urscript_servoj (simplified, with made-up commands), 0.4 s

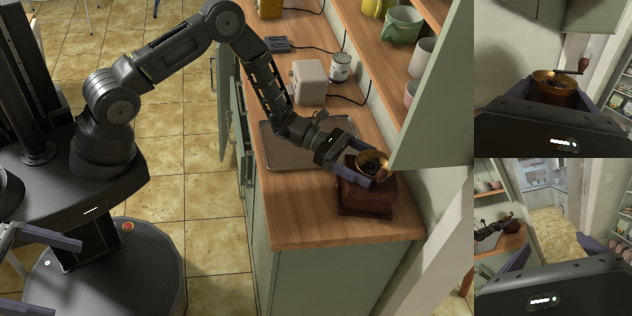R joints -22 -8 -19 147 93 32 36, 445 -17 1072, 55 76 -35, 82 -56 6, 110. L joints 90 41 22 101 118 62 7, 441 710 909, 92 38 -2, 38 -92 0, 90. Torso joints 534. Camera 853 70 1692, -58 34 -74, 51 86 0
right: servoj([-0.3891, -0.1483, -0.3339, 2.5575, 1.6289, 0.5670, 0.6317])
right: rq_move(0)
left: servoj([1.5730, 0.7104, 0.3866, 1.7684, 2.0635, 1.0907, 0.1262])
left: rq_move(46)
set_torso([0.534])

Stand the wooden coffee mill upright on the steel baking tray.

right: servoj([-0.3995, -0.1291, -0.3235, 2.5574, 1.6771, 0.5671, 0.5963])
left: servoj([1.5747, 0.6874, 0.3908, 1.7853, 2.0677, 1.0891, 0.1315])
left: rq_move(69)
